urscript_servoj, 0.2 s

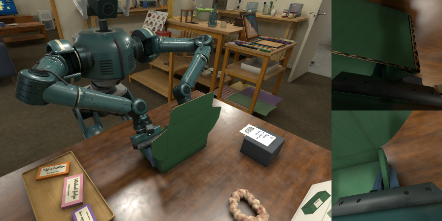R joints 100 30 -119 107 -126 63 -85, 532 -118 772, 56 -3 -83, -6 -100 0, 14. L joints 99 28 -118 103 -127 57 -91, 549 97 773, 57 -5 -82, 6 100 -2, 19. Torso joints 258. Base. Camera 910 -438 1314, -61 58 -54, 68 73 2
servoj([1.7446, 0.5196, -2.0752, 1.8645, -2.2018, 1.0929, -1.4788]) # right
rq_move(223) # right
servoj([1.7266, 0.4970, -2.0618, 1.8007, -2.2084, 0.9901, -1.5943]) # left
rq_move(211) # left
set_torso([0.258])
set_base([0.000, 0.000, 0.0000])

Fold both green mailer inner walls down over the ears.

servoj([1.7427, 0.5235, -2.0791, 1.8695, -2.2134, 1.0919, -1.4721]) # right
rq_move(202) # right
servoj([1.7201, 0.4940, -2.0689, 1.8110, -2.2492, 0.9984, -1.5650]) # left
rq_move(204) # left
set_torso([0.257])
